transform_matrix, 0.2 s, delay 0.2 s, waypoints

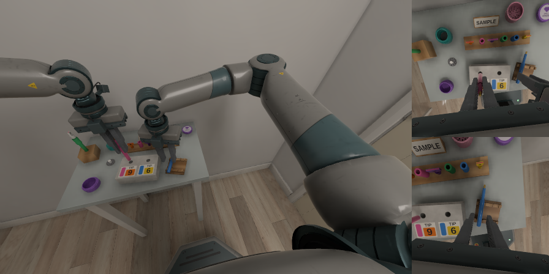R 485 51 64, 0 0 -100, -32 -95 0, 32. L 518 208 132, 0 0 -100, 0 -100 0, 12. Base. Camera 134 -18 528, 67 -17 -72, -24 -97 0
right matrix: 0.948 -0.319 0.005 0.485 -0.319 -0.948 0.000 0.051 0.005 -0.002 -1.000 0.064; gripper: 0.032
left matrix: 1.000 0.001 0.000 0.518 0.001 -1.000 -0.005 0.208 -0.001 0.005 -1.000 0.132; gripper: 0.012
base: 0.000 0.000 0.000

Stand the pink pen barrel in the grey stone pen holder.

right matrix: 0.950 -0.311 0.003 0.485 -0.311 -0.950 0.003 0.051 0.002 -0.003 -1.000 0.030
left matrix: 1.000 0.000 -0.012 0.518 -0.001 -1.000 -0.014 0.208 -0.012 0.014 -1.000 0.097; gripper: 0.000
